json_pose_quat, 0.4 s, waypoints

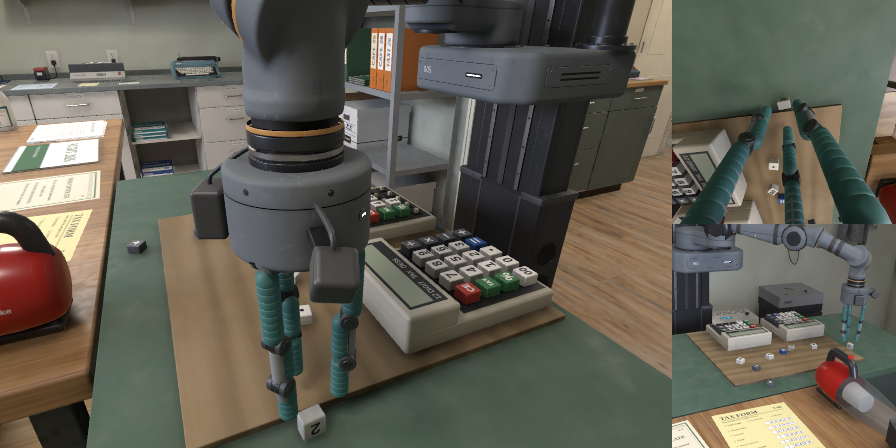R 579 423 52, 0 1 -100, 82 58 1, 40. Camera 663 675 328, -37 -83 -43, -91 41 0
{"arm": {"position": [0.579, 0.423, 0.052], "rotation": [0.003, -0.461, -0.888, -0.006], "gripper": 0.040}}

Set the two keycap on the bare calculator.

{"arm": {"position": [0.581, 0.424, 0.027], "rotation": [0.003, -0.460, -0.888, -0.006]}}
